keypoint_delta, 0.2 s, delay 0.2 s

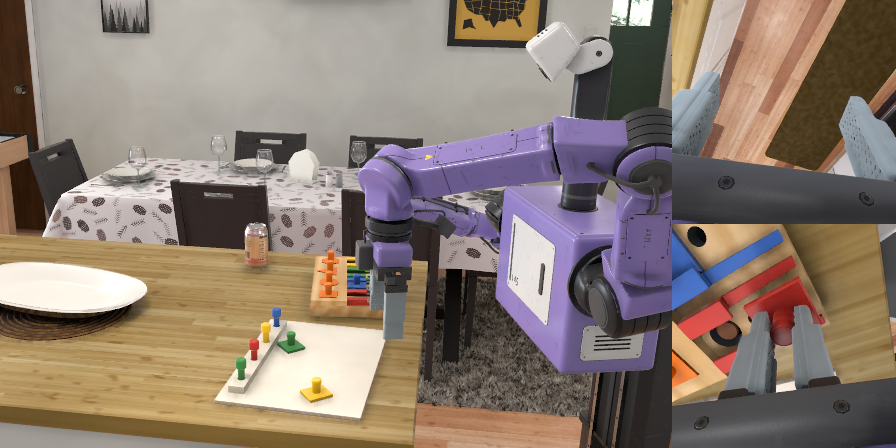R 132 675 1740, 0 100 0, 94 0 -33, 18. L 82 453 1030, 0 100 0, 13 0 -99, 94. Base. Camera 757, 1 29 96, 100 -2 0

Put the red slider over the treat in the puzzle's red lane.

R493517500517500493484499505 L500500500 B500500500
